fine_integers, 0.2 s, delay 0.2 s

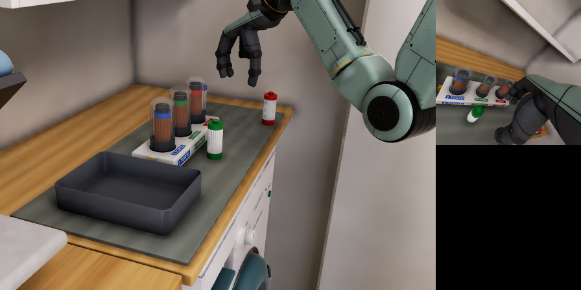R 592 -101 214, 0 0 -100, 99 -17 0, 69, tips 20 12 149, 30 100 150, 8 100 150, -13 48 80. Camera -20 692 474, 59 -70 -41, -75 -66 4
59164,-10098,21396,23972,20236,3,6923,1951,1183,14876,3031,9988,15014,794,10045,14983,-1349,4846,7994

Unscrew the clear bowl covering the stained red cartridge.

60702,-10089,21401,23971,20232,-2,6977,1965,1146,14877,3028,10011,15014,791,10067,14987,-1347,4802,7986
